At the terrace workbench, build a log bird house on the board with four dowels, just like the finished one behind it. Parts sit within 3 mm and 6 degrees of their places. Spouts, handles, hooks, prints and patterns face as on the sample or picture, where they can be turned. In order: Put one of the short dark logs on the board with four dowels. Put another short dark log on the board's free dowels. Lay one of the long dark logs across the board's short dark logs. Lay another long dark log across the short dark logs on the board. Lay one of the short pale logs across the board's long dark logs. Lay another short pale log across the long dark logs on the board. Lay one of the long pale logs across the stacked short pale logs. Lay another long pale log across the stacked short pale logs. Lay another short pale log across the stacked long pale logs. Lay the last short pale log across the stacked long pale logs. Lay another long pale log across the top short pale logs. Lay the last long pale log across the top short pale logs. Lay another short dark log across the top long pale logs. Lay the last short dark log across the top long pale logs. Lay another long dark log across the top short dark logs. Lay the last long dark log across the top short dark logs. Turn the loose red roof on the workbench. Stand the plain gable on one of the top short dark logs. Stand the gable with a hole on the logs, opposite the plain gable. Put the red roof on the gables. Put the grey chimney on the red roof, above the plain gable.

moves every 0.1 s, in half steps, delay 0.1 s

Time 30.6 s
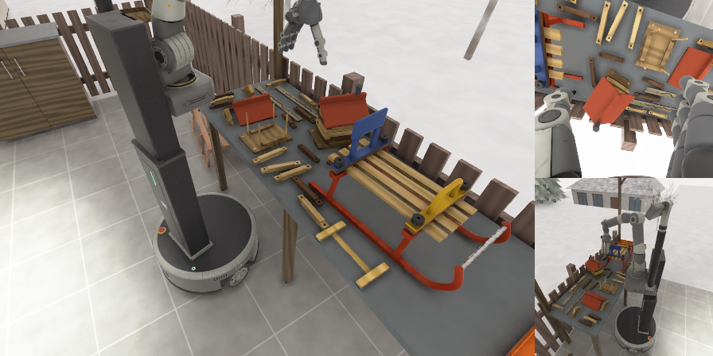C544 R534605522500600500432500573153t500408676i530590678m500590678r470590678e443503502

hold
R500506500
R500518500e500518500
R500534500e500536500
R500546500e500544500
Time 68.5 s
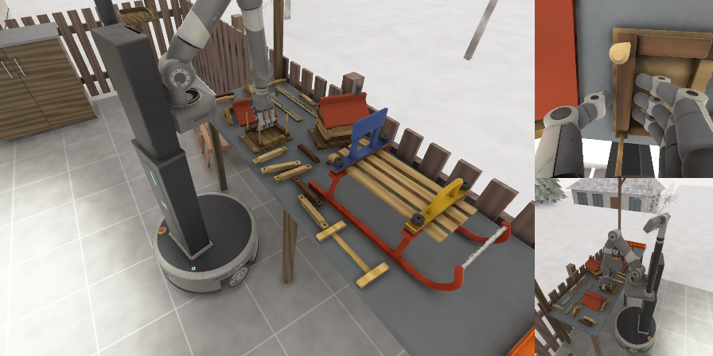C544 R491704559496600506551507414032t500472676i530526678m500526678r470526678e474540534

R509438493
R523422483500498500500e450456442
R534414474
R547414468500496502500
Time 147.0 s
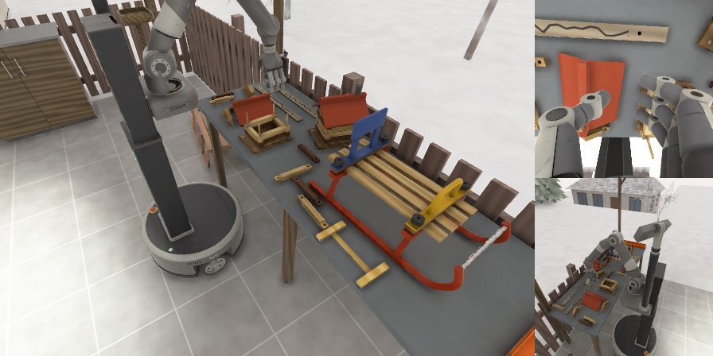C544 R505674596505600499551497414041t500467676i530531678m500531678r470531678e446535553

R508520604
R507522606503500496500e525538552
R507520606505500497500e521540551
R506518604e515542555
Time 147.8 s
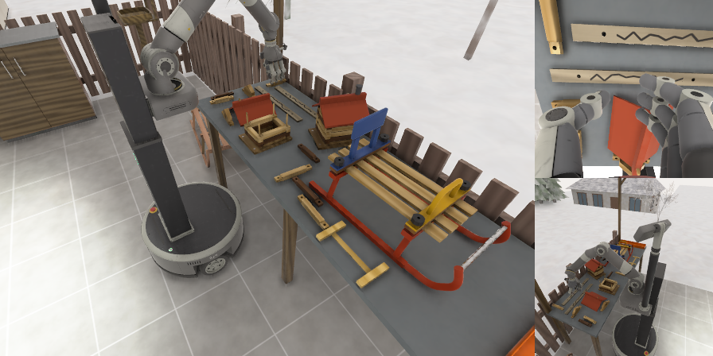C544 R508682643507600503550499414041t500467676i530531678m500531678r470531678e454554578

R505520606505500497500
R506518604
R508518602
R508520600503502496500
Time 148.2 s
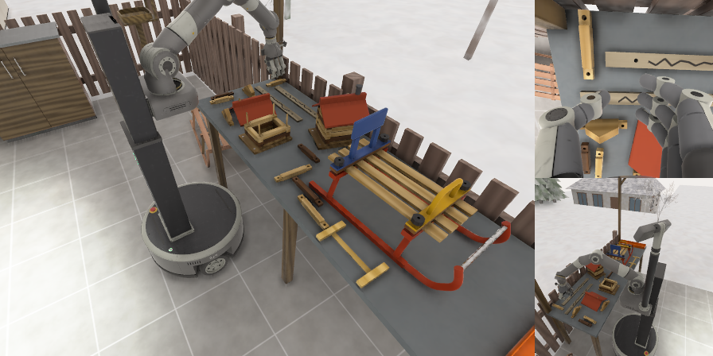C544 R509687666509600504550499414041t500467676i530531678m500531678r470531678e455569592

R506518588505502497500
R504512569
R506508545
R502506527
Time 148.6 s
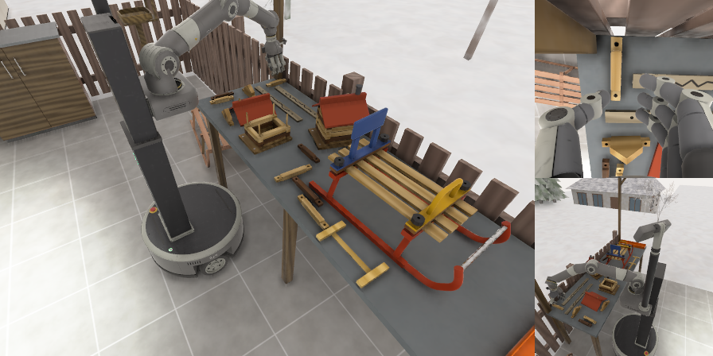C544 R510690685510599505549500413041t500467676i530531678m500531678r470531678e454587604

R502502512
hold
hold
R500498500
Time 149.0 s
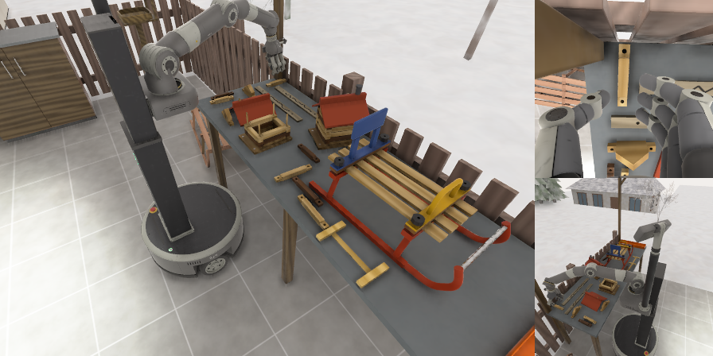C544 R511691689510599505549500413041t500467676i530531678m500531678r470531678e453591606

hold
hold
hold
R502500500
hold
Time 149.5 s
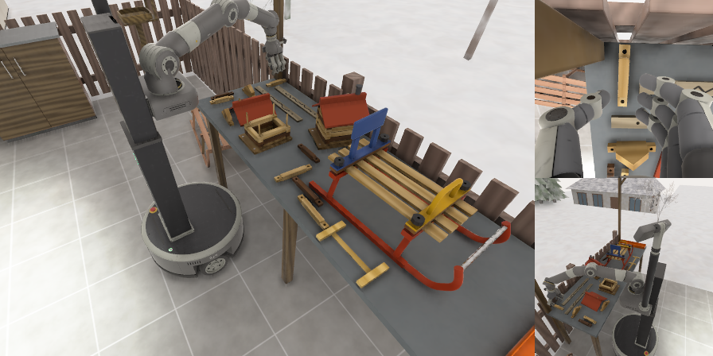C544 R511691689510599506549500413041t500467676i530531678m500531678r470531678e453591606

hold
R500498500
hold
R500504500t500502500i500499500m500498500r500499500
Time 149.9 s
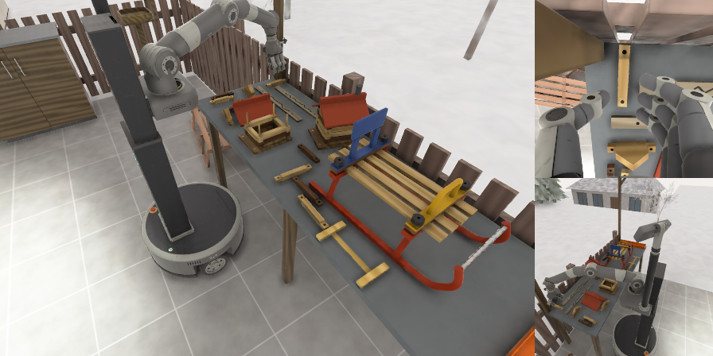C544 R511691689510599506549500413041t500467676i530531678m500531678r470531678e453591606

R500516500t500510498i500495499m500494499r500494499
R500536502500498498500t500503500i500499500m500498500r500498500
R498558502t500512497i500493499m500493499r500493499
R498572502t500498501i500499501m500499500r500499500
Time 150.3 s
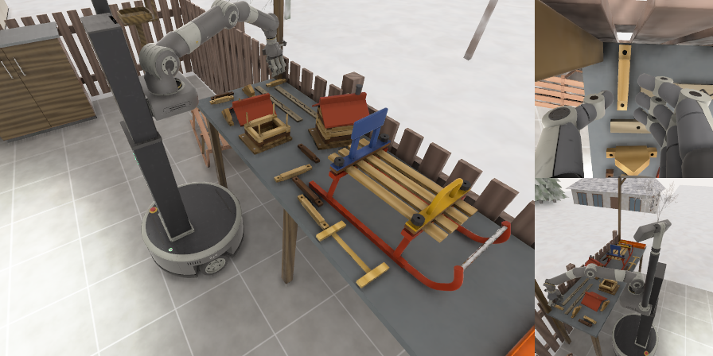C544 R511697689511599506550500413033t500472675i530528677m500528678r470528678e453594607

R500570502
R500556500
R500536500502500500500m500502500
R500518500
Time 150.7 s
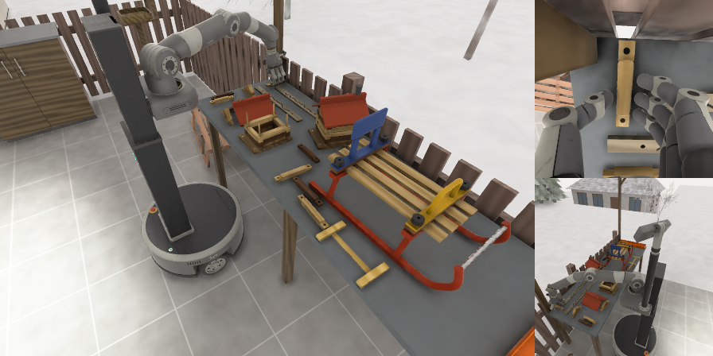C544 R511711690511599506550500414032t500471676i530527678m500526678r470527678e454603609

R500506500
hold
hold
hold
Rt500508500i500491500m500492500r500493500
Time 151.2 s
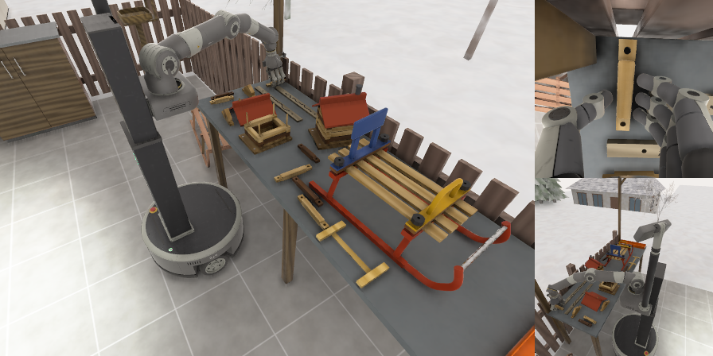C544 R511712690511599506550500414034t500471676i530527678m500528678r470527678e454605609

Rt500502499i500498499m500499500r500499500
Rt500511497i500494498m500495499r500495499
Rt500505500i500494500m500496500r500496500
Rt500503501i500496501
